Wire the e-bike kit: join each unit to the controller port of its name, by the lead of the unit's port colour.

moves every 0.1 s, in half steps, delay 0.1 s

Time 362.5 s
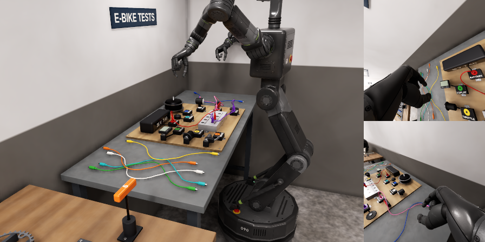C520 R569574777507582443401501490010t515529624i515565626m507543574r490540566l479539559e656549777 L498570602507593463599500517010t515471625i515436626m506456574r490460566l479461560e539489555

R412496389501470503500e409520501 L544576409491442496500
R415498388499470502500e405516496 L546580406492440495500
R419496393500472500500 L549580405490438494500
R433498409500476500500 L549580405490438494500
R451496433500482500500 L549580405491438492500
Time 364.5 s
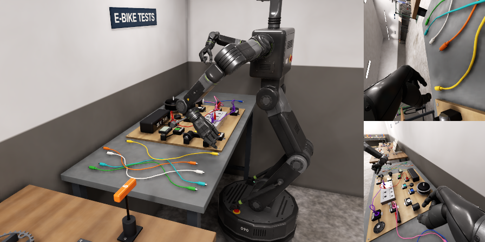C520 R544574744523582448408500460010t515529624i515565626m507543574r490540566l479539559e628554774 L533633537560579510483500599010t515471625i515436626m506456574r490460566l479461560e546536531

hold
hold
hold
hold
R502500504 L502496504
R504500505 L504496505
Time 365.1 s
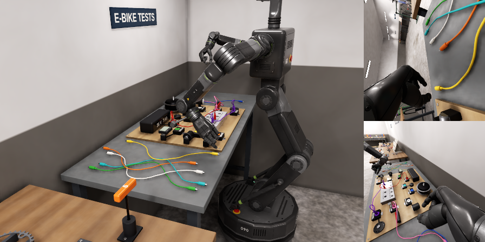C520 R543574744523582448408500460010t515529624i515565626m507543574r490540566l479539559e628554774 L533634537560579510483500599010t515471625i515436626m506456574r490460566l479461560e546536531

hold
R503498502
hold
hold
L498504499502500494500
L498512499501500487500
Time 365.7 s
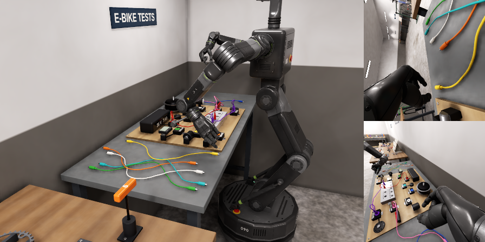C520 R544574745523582447408500460010t515529624i515565626m507543574r490540566l479539559e628554774 L533633537561579510484501599010t515471625i515436626m506456574r490460566l479461560e547538530

L501524503503498481500
L502524501501500479500e516592513
L499526502502500478500e498568522
L498526503502500478500e483550527
L498524503502498478500e472536529
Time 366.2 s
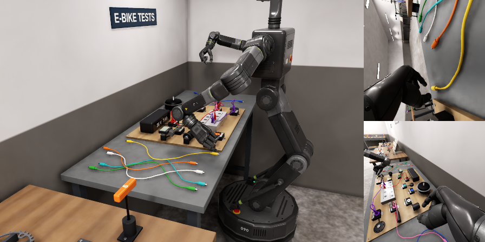C520 R544574744523582448408500460010t515529624i515565626m507543574r490540566l479539559e628554774 L533639537574566512483501599010t515471625i515436626m506456574r490460566l479461560e552561532

L498524503502498478500e465526532
L499522502501500484500e467518529
L500520500e481512519
L502514501499500497500e492506509
L502506501
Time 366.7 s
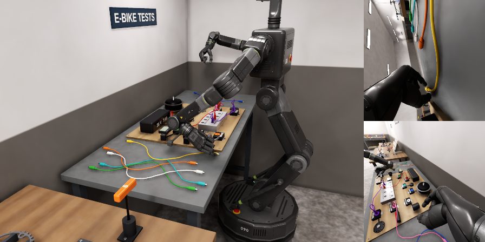C520 R544574744523582448408500460010t515529624i515565626m507543574r490540566l479539559e628554774 L533644537581557513483502598010t515471625i515436626m506456574r490460566l479461560e547565537

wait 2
Lt501500500
Lt501496500i500504500
Lt501494500i500506500
Lt501494500i500506500
L503496499t501494500i501507500
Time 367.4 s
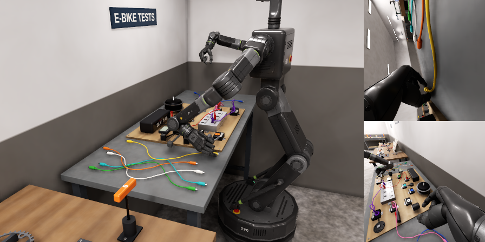C520 R544574745523582447408500460010t515529624i515565626m507543574r490540566l479539559e628554774 L533644537581557513482502598005t514468625i515439626m506456574r490460566l479461560e546566538

Lt501493498i501508498r500500499
Lt502483493i503518492m500500497r500500497l500500498
Lt502482493i503518492l501500497
Lt501487495i502513494m500500497r500500497e494492501
Li502513495m500500497r500500497l501499497
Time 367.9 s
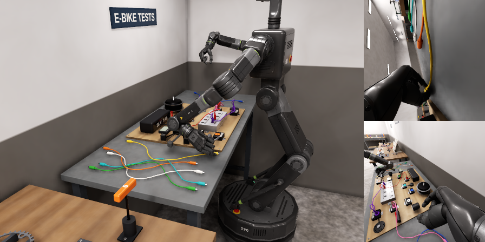C520 R544574744523582448408500460010t515529624i515565626m507543574r490540566l479539559e628554774 L533644537581557513482502598001t515465624i516442625m506456572r490460564l479461557e546565537

Lt501488496m500500497r500500497
Lm500500497r500500497l500500498
Lm500500497r500500497l500500498
hold
Lm500500497r500499497l500499498
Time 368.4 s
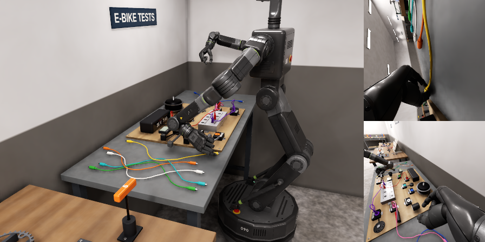C520 R544574744523582448408500460010t515529624i515565626m507543574r490540566l479539559e628554774 L533644537581557513482502598001t515465624i516442625m506456568r490460559l479460554e546564538

hold
Lm500500497l500499498
hold
Lm500499498r500499499l500499499
Lt500494498i501507498r500499500
Lt500501500i500501500m500500501r500500501l500500501
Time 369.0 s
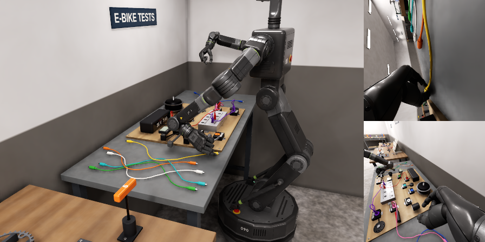C520 R544574744523582448408500460010t515529624i515565626m507543574r490540566l479539559e628554774 L533644537581557513482502598002t515465624i516442625m506455563r490459556l478458551e546564538

Li500499500r500501501
Lt500501500i500499500
Lt500501500i500498500
Lt500503500i499497500
Lt500503500
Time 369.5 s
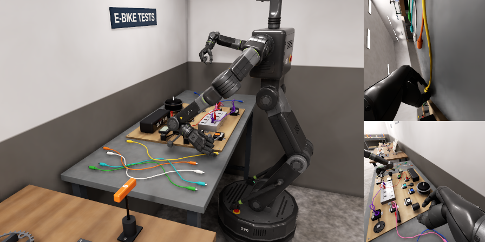C520 R544574744523582448408500460010t515529624i515565626m507543574r490540566l479539559e628554774 L533644537581557513482502598006t515468624i516439626m506455565r490459558l478459552e546564538

Lt500502500i499497500m500500502r500500502l500501501
Lt500501500r500502503l500500503
Lt500501500m500502505r500500505l501502505
Li500499500m500501504r500500504l500500503
Ll500500502
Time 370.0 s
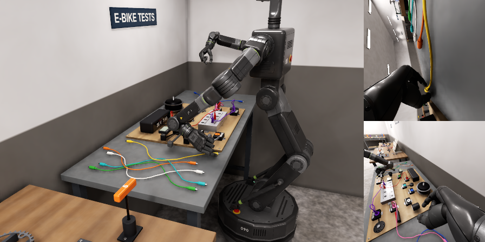C520 R544574744523582448408500460010t515529624i515565626m507543574r490540566l479539559e628554774 L533644537581557513482502598009t515470624i515436626m507457569r491460562l478460556e546564538

Lm500500502r500500502l500500502
Lm500500502r500500503l501501503
Lm500500502
Lm500500502
Lm500500502
Lt500499501i500504500m500500502
Lt500496501i500506500
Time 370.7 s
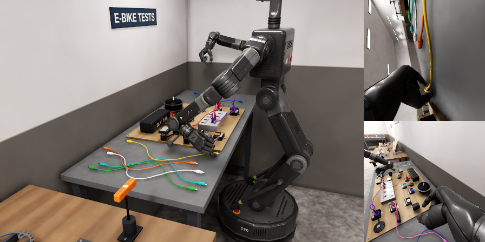C520 R544574744523582448408500460010t515529624i515565626m507543574r490540566l479539559e628554774 L533644537581557513482502598009t515471624i515435626m507457573r491460566l479461560e546564538

Lt500496500i500506500
Lt500494500i501507500
Lt500494500i501507500
Lt501494498i501508497
Lt502482493i503519492m500500498r499499498l500500498
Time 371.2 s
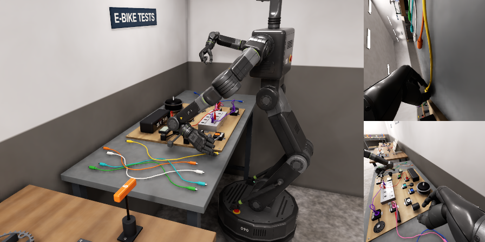C520 R544574744523582448408500460010t515529624i515565626m507543574r490540566l479539559e628554774 L533644537581557513482502598002t514467625i516442627m507457574r491460566l479461560e546564538

Lt504472487i506528485m500500497r500500497
Lt504469486i506529485m500500497r500500497l501500497
Lt504469486i506530484m500500497r500500497
Lt504473488i505527486m500500497r500500497l501499498
Lt503480492i504520491m500500497r500500497l500500498
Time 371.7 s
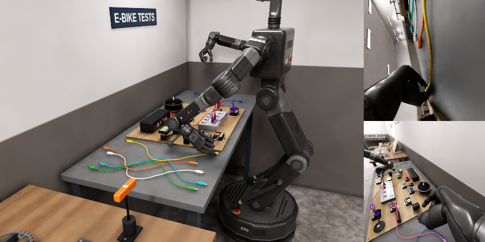C520 R544574744523582447408500460010t515529624i515565626m507543574r490540566l479539559e628554774 L533644537581557513482502598000t514465624i516444626m507457570r490460562l479460556e546564538

Lt503485495i503516494m500500497r500500497l500500498
Lt503486496i503515495m500500497l500500498
Lm500500497r500499497l500499498
Lt503483494i502519492m500500497l500499498
Lt503479492i503522490m500499498l500499498
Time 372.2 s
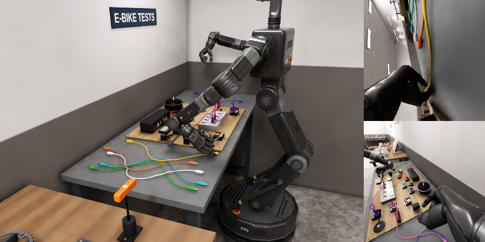C520 R544574745523582447408500460010t515529624i515565626m507543574r490540566l479539559e628554774 L533644537581557513482502598000t515465624i517443626m507457565r491460558l479459553e546564538

Lt503478492i504523490m500499498r499499499
Lt503481493i504519492l500499499
Lt503478491i504522490m500499499r499499499
L502488501501502503500t504474489i503527487r500498499
L498472499t506472487i502530484
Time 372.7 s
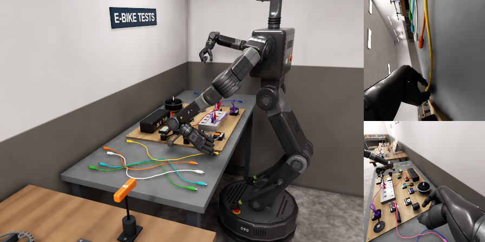C520 R544574745523582447408500460010t515529624i515565626m507543574r490540566l479539559e628554774 L533643537581557513482502598000t513464624i519443626m507455563r490458556l478458551e546564537

L499444487499512509500t507474489i503528486
L502426475497524519500t508475490i504526487
L504418464498536529500
L504418457501544536500t506473488i506527486
L504420453504548538500t503470486i506529485
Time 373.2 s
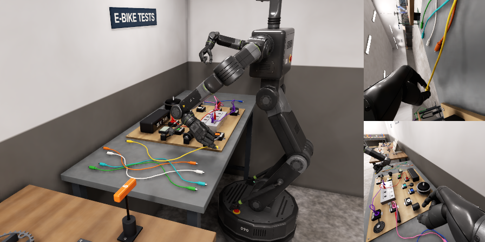C520 R544574744523582448408500460010t515529624i515565626m507543574r490540566l479539559e628554774 L533630531573569499500502600000t518465624i516444626m507455563r490457556l478458551e547537530

L505422451508550539500e520314513
L506422449511550538500t501470486
L506422447514550538500
L505424444517548537500
L505426441521548535500
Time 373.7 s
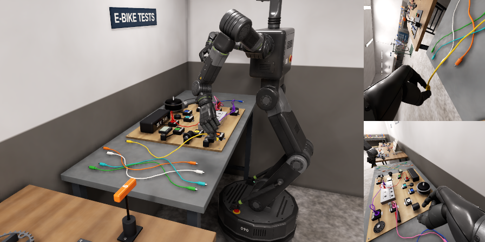C520 R544574744523582447408500460010t515529624i515565626m507543574r490540566l479539559e628554774 L533613518542588480541501591000t518464624i516444626m507455563r490457556l478458551e556496536

L503428436523550534500
L504430431524550532500
L504434427528550530500
L506436421530550527500
L505438418531550525500t500471486i506530484
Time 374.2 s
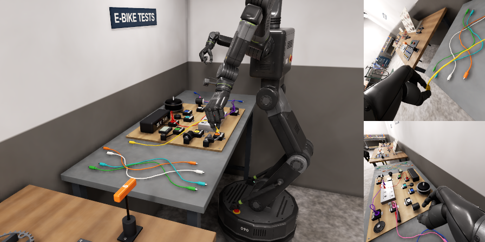C520 R544574745523582447408500460010t515529624i515565626m507543574r490540566l479539559e628554774 L532597502510599489574500567000t518464624i516444626m507455563r490457556l478458551e585482537

L504440417534550522500
L495440426537550519500
L484436440537552517500
L463438483534548514500
L442440539528540508500
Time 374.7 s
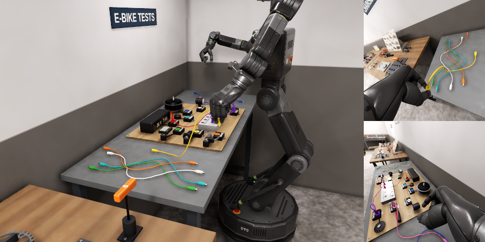C520 R544573744523582448408500460010t515529624i515565626m507543574r490540566l479539559e628554774 L531582485495598517595500531000t517464624i516444626m507455563r490457556l478458551e596492530

L425448590520530506500
L421456616512520503500t499478491i505524489
L420462627509516501500t498486496i503516494m500500499l500500499
L420464627507512500500t498487496i503515494
L421466623506512502500t499484494i503518492e469470525
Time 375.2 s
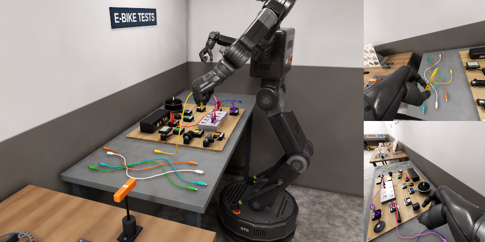C520 R544574744523582448408500460010t515529624i515565626m507543574r490540566l479539559e628554774 L513572507497595531599500510001t515465624i516444626m507455562r490457556l478458551e588485535

L421468623508514503500t500484494i502516493e469476523
L424468622509514501500t501484495m500500501e462478523
L423466624507514500500t502486495i503515494l500500501e455478526
L431478629507516500500e454486520
L445498633509518501500t503484495i503516494
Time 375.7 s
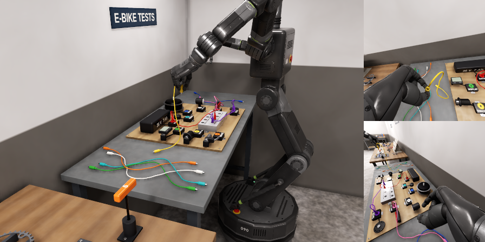C520 R544574744523582448408500460010t515529624i515565626m507543574r490540566l479539559e628554774 L494564537501593537600499499001t514465624i516444625m507455563r490457556l478458551e578479541

L474530626512520500500t503481493i503519492l501500500
L507564614514522500500t502483494i502518493
L536590595514524500500t502485495i501517493
L555604581513524499500t503487496i501515494
L563610569511524498500
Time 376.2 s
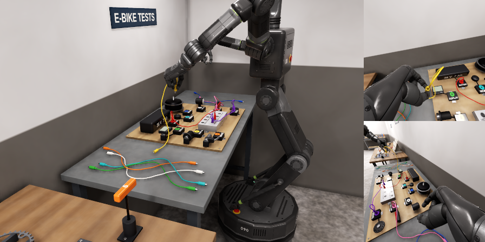C520 R544574745523582447408500460010t515529624i515565626m507543574r490540566l479539559e628554774 L494577565509589545598500481001t514465624i516443626m507455563r490457556l478458551e572488535

L564612567511522498500
L557618563508518498500
L550624559507514497500
L542624546504510498500
L530616534503506499500t502483494i503518493
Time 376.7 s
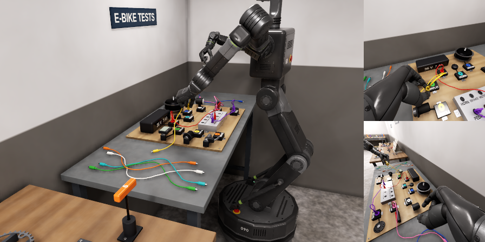C520 R544574744523582447408500460010t515529624i515565626m507543574r490540566l479539559e628554774 L508606580518585550594500466001t515465624i516444626m507455563r490457556l478458551e567511525

L519594522t503480493i504521491
L512568515t503477491i504524489
L506540509t504474489i505526487
L506518506t503481494i504519492
Lt502487496i501515494
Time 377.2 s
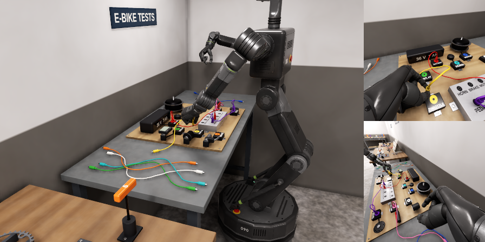C520 R544574744523582448408500460010t515529624i515565626m507543574r490540566l479539559e628554774 L511624585519584550593500464000t515465624i518444626m507455563r490457556l478458551e563524523

Lt503487496i498515494
Lt502491497
Lt502503502i498496502m499502511r500503510l501503509
Lt503500502i500499502m499502512
Lt503499501i500500501
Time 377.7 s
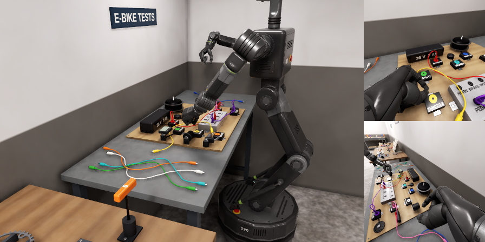C520 R544574744523582448408500460010t515529624i515565626m507543574r490540566l479539559e628554774 L512624585519584550593500464000t512460624i517448625m506457569r490459561l479460555e563524523

Lt502496500
Lt502486495i502514494m500500499r500500499l500500499
Lt502489496i502511496m500500497r500500497l501500497
Lt501496499i501505499
Li501504499m500500497r500500497l501500497
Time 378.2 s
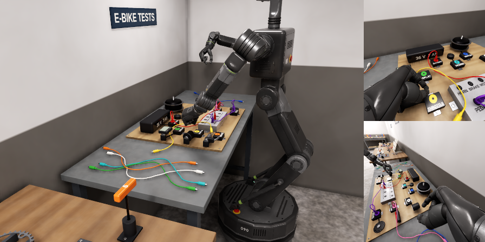C520 R544574744523582448408500460010t515529624i515565626m507543574r490540566l479539559e628554774 L512624585519584550593500464000t514459624i517449625m506457572r490460564l479461558e563524523

Lt501497499i500504499m500500497r500500497
Lm500500497r500499498l500499498
hold
Lm500499499
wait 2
Lt501498499i500501500m500500501r500500501l500500501
Lt501505500i499493501m500501503r500500502l500500502
Lt501511500i499487501m500501505r500501505l500500503
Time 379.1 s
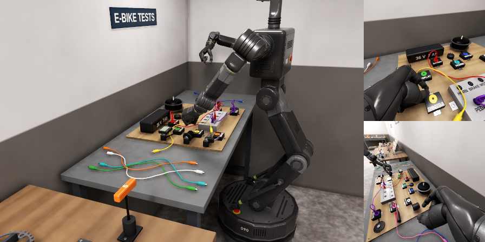C520 R544574744523582448408500460010t515529624i515565626m507543574r490540566l479539559e628554774 L512624585519584550593500464000t514461624i517449626m506456569r490459561l479460555e563524523

Lt501511500i499485500m500500505l500500503
Li499490499r500500502
Lt500503500r500500501
Ll500501501
hold
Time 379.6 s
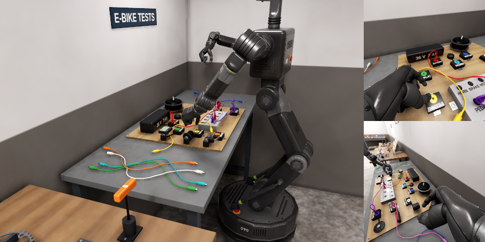C520 R544574744523582448408500460010t515529624i515565626m507543574r490540566l479539559e628554774 L512624585519584550593500464011t515472624i515435626m506456574r490460566l478461559e563524523

hold
Lt500499500
L499482494
L494458484
L490426472494500501500
L488402466490500505500
L489400469484500506500
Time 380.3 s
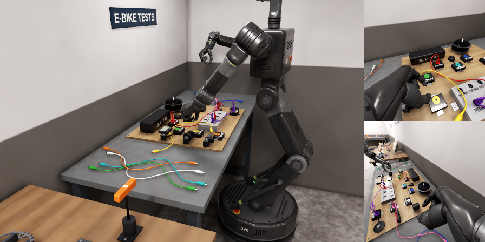C520 R544574744523582448408500460010t515529624i515565626m507543574r490540566l479539559e628554774 L510613580518586547593500464011t515471624i515435626m506456574r490460566l478461559e567513524

L492414478484500506500
L495446490488500504500
L496474495493500503500
hold
hold
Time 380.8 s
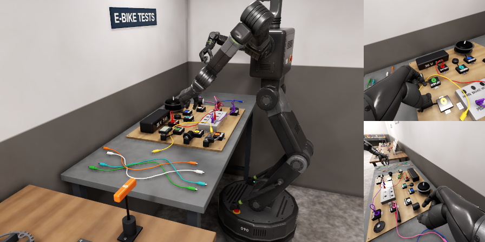C520 R544574745523582447408500460010t515529624i515565626m507543574r490540566l479539559e628554774 L508601576515591539593500464011t515471624i515435626m506456574r490460566l478461559e570500528

hold
hold
hold
L502498501 B498501501
B490506507
B477513517
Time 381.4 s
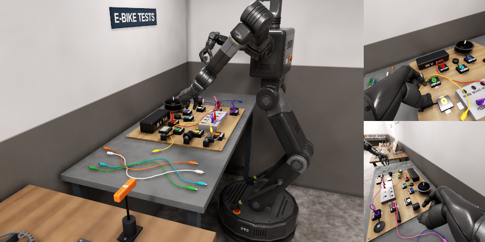C520 R544574744524582447409500459010t515529624i515565626m507543574r490540566l479539559e628554773 L509601575515591539594500465011t515471624i515435626m506456574r490460566l478461559e572501526

B463521527
B453525533
B450527535
B454525533
B464520526
